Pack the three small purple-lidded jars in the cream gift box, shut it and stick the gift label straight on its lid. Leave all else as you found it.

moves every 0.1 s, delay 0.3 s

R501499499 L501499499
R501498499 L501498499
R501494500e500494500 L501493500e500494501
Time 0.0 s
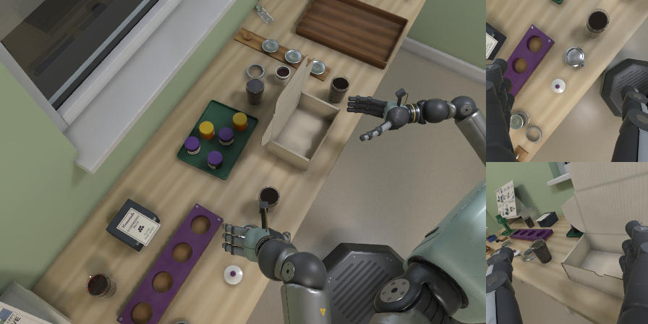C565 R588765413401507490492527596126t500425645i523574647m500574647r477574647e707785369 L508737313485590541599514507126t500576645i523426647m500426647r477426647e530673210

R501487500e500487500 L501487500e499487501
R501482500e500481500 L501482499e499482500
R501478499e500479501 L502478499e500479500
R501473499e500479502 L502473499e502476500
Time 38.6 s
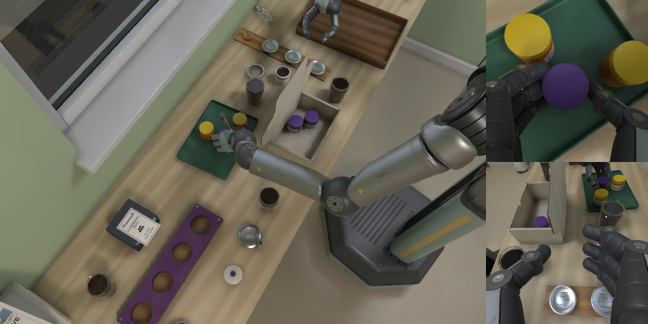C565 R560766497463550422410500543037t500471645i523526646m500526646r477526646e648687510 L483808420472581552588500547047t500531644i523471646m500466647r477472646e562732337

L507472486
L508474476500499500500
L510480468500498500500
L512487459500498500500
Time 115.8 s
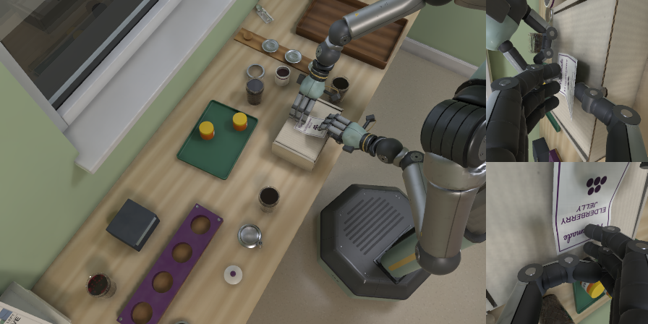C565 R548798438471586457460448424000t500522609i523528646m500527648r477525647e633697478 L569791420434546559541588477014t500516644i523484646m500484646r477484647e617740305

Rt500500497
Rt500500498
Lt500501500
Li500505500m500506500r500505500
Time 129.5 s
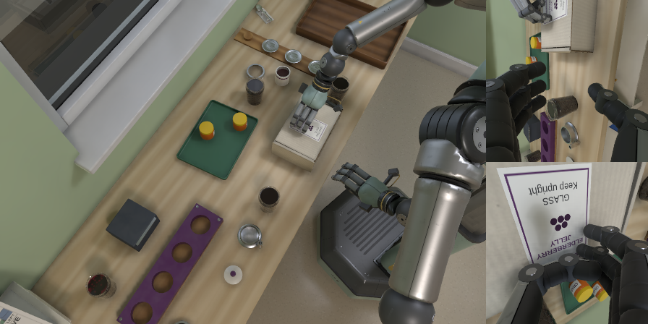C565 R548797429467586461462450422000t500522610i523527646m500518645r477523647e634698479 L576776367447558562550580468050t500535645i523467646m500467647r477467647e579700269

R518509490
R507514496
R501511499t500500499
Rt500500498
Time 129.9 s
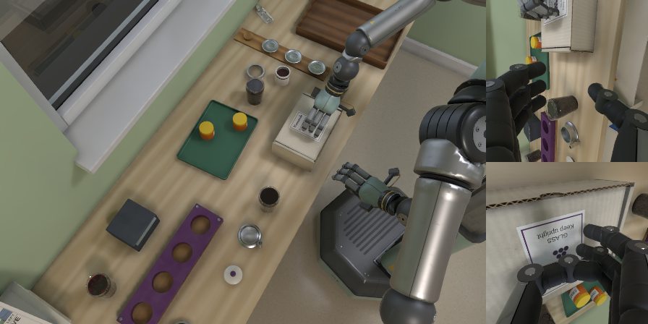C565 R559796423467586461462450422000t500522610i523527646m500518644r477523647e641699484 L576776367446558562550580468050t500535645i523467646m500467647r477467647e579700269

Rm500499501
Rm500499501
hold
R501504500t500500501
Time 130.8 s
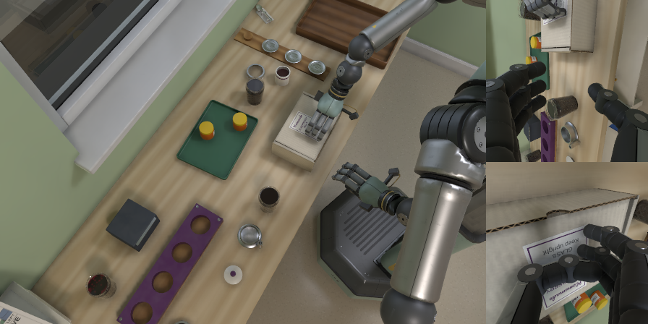C565 R561799422467586461462450422000t500522610i523527646m500519643r477523647e641700484 L576776367446558562550580468050t500535645i523467646m500467647r477467647e579700269

R509513504t500500499
R501511500t500500497
hold
Rt500500499
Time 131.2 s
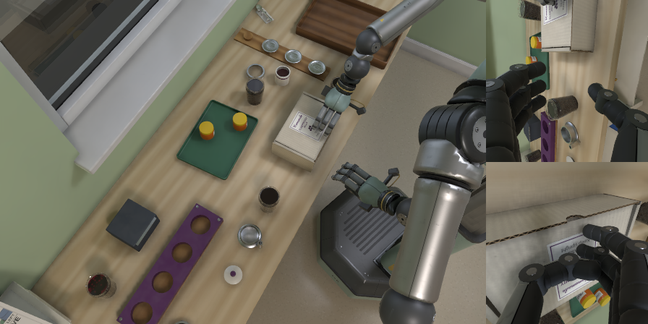C565 R567797426467586461462450422000t500522611i523527646m500519644r477523647e647699488 L576776367446558562550580468050t500535645i523467646m500467647r477467647e579700269

Ri500499500m500500501
Rt500500501
R501503500
R501496500t500500501e495495500
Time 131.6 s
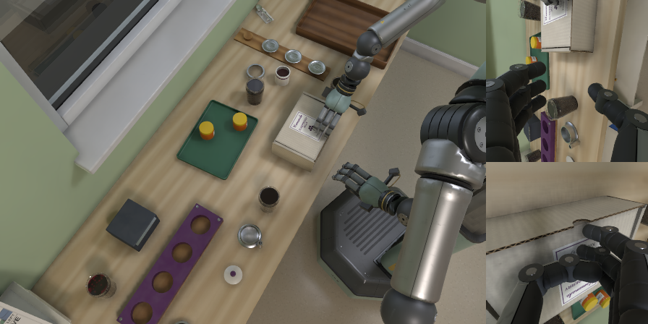C565 R567799426467586460462449422000t500522609i523526646m500519642r477523647e648700488 L576776367446558562550580468050t500535645i523467646m500467647r477467647e579700269

R498490501t500500502
R485489507t500500502i500499500m500499500
R476495514
R482506511t500500499
R495514504t500500498
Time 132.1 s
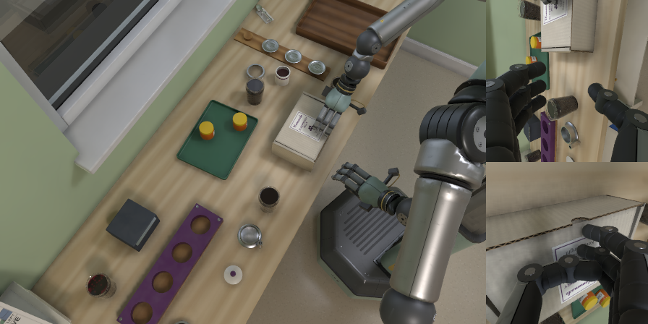C565 R567797427467586461462450422000t500522610i523526646m500519643r477523647e647699488 L576776367446558562550580468050t500535645i523467646m500467647r477467647e579700269

R502510500
R503506501
Ri500498500
Rt500500501m500498500
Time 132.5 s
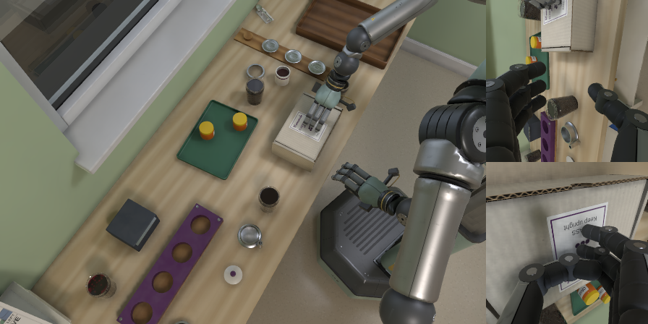C565 R559798430467586460462450422000t500522611i523525645m500518642r477523647e643699485 L576776367446558562550580468050t500535645i523467646m500467647r477467647e579700269

hold
R502504499t500500502
R502497499t500500501
R505490501
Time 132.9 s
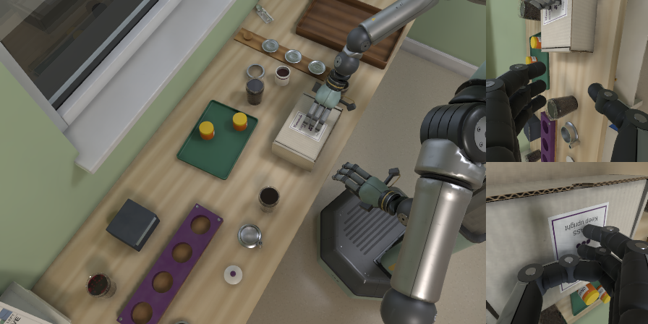C565 R559799431467585460462449423000t500522610i523527645m500520643r477523647e643699485 L576776367446558562550580468050t500535645i523467646m500467647r477467647e579700269

R516490506t500500498
R527496511e520493516
R522507509
R509513504
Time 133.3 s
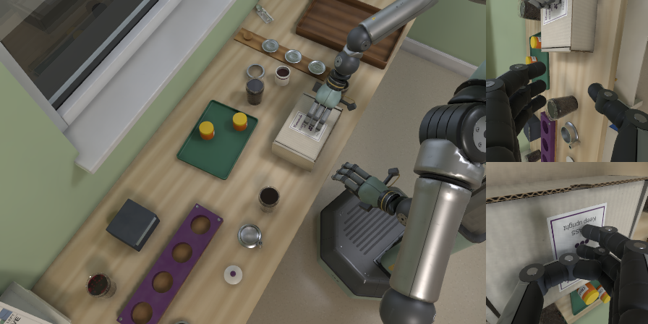C565 R560797431467586461462450422000t500522611i523525645m500518643r477523647e643698486 L576776367446558562550580468050t500535645i523467646m500467647r477467647e579700269

R501511500
Rt500500501
Rt500500502
hold
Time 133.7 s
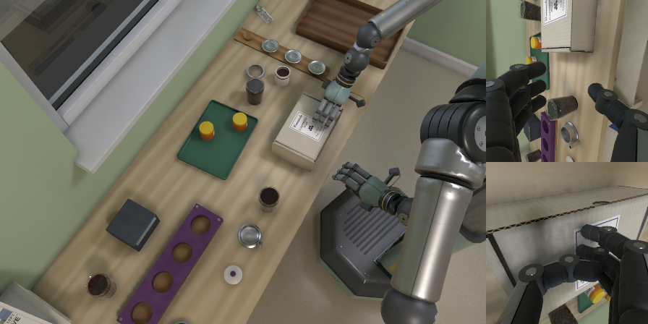C565 R567799434467586461462450422000t500522609i523524645m500518642r477523647e649698490 L576776367446558562550580468050t500535645i523467646m500467647r477467647e580700269

Rt500500502
R501504500t500500502
R501497500t500500503
R499490501
R488488505t500500499
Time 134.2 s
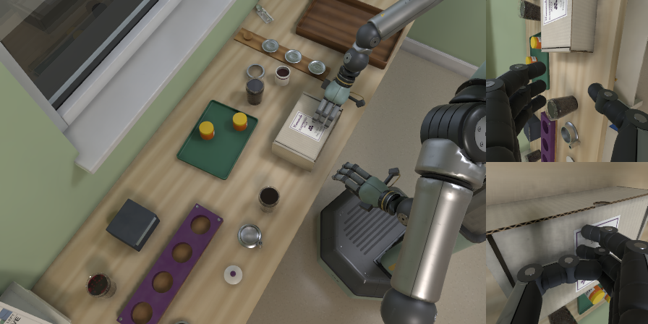C565 R567799434467585460462449423000t500522612i523525645m500518642r477523647e649698490 L576776367446558562550580468050t500535645i523467646m500467647r477467647e579700269

R479492511t500500497
R475498515
R476501515
R486507509t500499500
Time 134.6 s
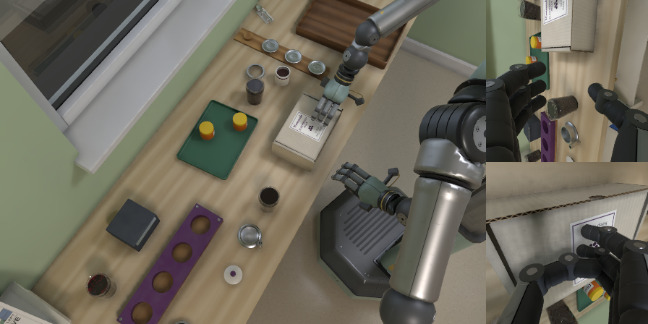C565 R565796435467586461462450422000t500522613i523524645m500519643r477523647e648696490 L576776367446558562550580468050t500535645i523467646m500467647r477467647e579700269

R496512503t500500501
R501509500
hold
Rt500500498
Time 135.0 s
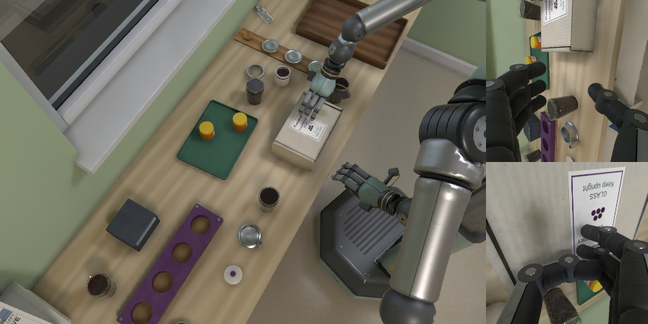C565 R555797441468586461462450422000t500522611i523524645m500518643r477523647e642696486 L576776367446558562550580468050t500535645i523467646m500467647r477467647e579700269

hold
hold
hold
hold
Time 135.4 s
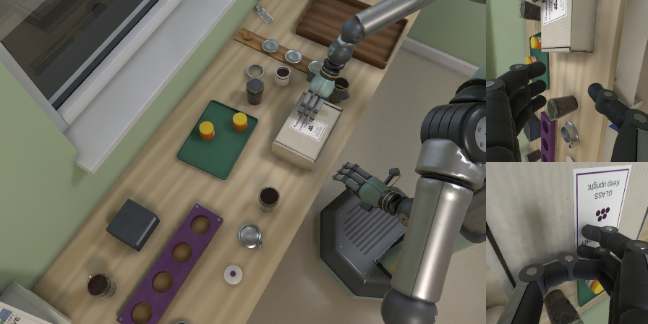C565 R555798441467586460462449422000t500522611i523525645m500519643r477523647e641697485 L576776367446558562550580468050t500535645i523467646m500467647r477467647e579700269

R502495500m500499500
R503485500i500499500m500499500e500489507
R504475500500501500500t500493512i500503500m500504501r500502500
R509471503498503500500t500480523i500508501m500510503r500505500
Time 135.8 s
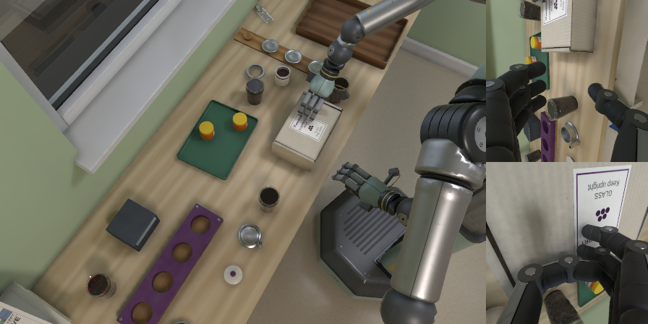C565 R555798441467586460462449422000t500522610i523525645m500519643r477523647e641697485 L576776367446558562550580468050t500535645i523467646m500467647r477467647e579700269

R518472506496506501500t500468527i500511501m500514503r500508499
R526475508494508501500t500465523i500512501m500515503r500509500
R533480511491511501500t500465515i500512500m500515501r500511499
R539483513489513501500t500471508i500513500m500514501r500511500e556501522
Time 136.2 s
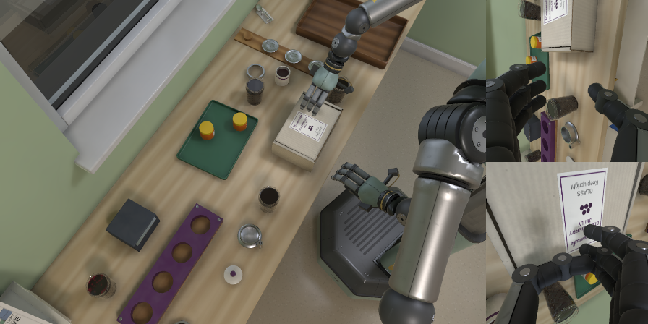C565 R557788442466585460460448424000t500512624i523529646m500524645r477526647e644692490 L576776367446558562550580468050t500535645i523467646m500467647r477467647e579700269

R542485513488514502500t500476504i500513500m500513500r500512500e561502518
R542485513488515502500t500480502i500512500m500512500r500512500e563501513
R542485514488515502500t500484501i500510500m500510500r500510500
R541485513489514502500t500490500i500505500m500506500r500505500
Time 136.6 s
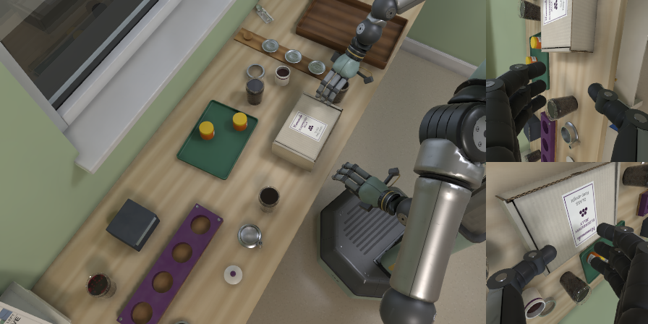C565 R572779447457579456448439440050t500475644i523544646m500542647r477538647e664691500 L576776367446558562550580468050t500535645i523467646m500467647r477467647e579700269

R540486512489513501500i500501500m500502500r500501500
R537487512489513501500i500499500m500499500r500499500
R532489510491511501500i500498500m500498500r500498500
R525491508493509501500i500497500m500497500r500497500
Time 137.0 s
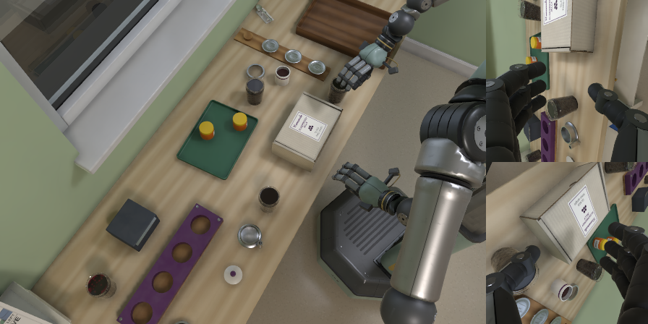C565 R590773453445570454439429464078t500457645i523555647m500553647r477549647e692691504 L576776367446558562550580468050t500535645i523467646m500467647r477467647e579700269

R514495504496505501500i500497500m500497500r500497500
Ri500497500m500497500r500497500
Ri500497500m500497500r500497500
Ri500497500m500497500
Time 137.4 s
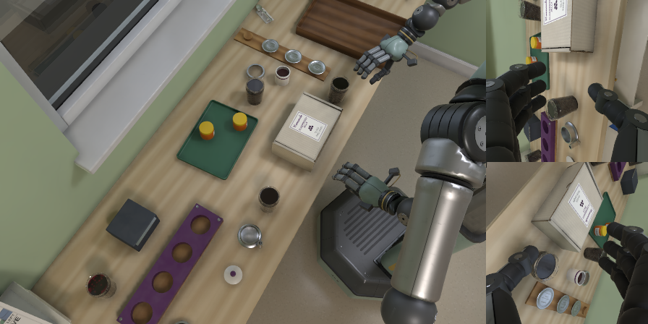C565 R602768458437564455436425483077t500456645i523553647m500551647r477546647e713689502 L576776367446558562550580468050t500535645i523467646m500467647r477467647e579700269

Ri500497500m500497500
Ri500497500m500497500
Ri500497500m500496500
Ri500497500
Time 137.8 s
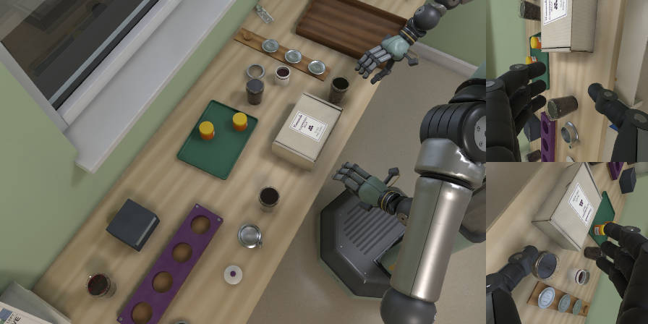C565 R602769458437563455436425484074t500456645i523549647m500547647r477544647e714689502 L576776367446558562550580468050t500535645i523467646m500467647r477467647e579700269

Ri500496500
hold
hold
hold
hold
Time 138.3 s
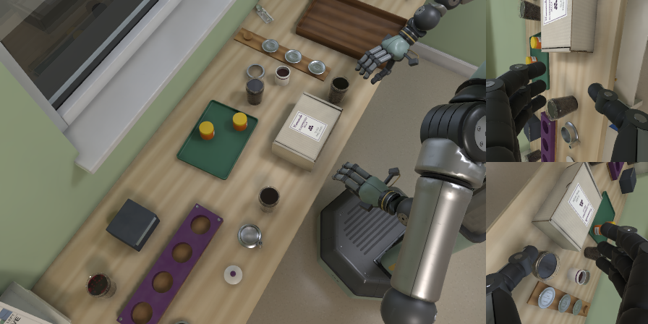C565 R602769458437563455436425484070t500456645i523545647m500544647r477543647e714689502 L576776367446558562550580468050t500535645i523467646m500467647r477467647e579700269

hold
hold
hold
hold
